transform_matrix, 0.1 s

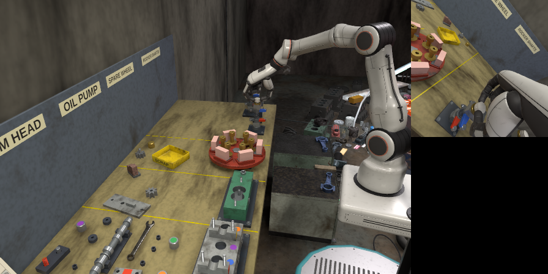R 613 -312 161, 4 -15 -99, 97 26 0, 8, tips 24 46 153, 26 88 157, 9 62 91, -14 59 81, -31 58 74. Camera 247 1145 737, 37 -81 -46, -92 -39 -4
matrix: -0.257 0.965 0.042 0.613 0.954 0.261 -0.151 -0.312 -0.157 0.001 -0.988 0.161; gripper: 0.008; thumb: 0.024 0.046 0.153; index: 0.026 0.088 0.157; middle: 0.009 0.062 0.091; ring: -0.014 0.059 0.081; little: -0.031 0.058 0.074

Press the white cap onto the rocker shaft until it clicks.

matrix: -0.258 0.965 0.043 0.613 0.953 0.261 -0.151 -0.312 -0.157 0.002 -0.988 0.166; gripper: 0.000; thumb: 0.026 0.062 0.146; index: 0.029 0.068 0.147; middle: 0.009 0.063 0.090; ring: -0.014 0.060 0.080; little: -0.030 0.059 0.073
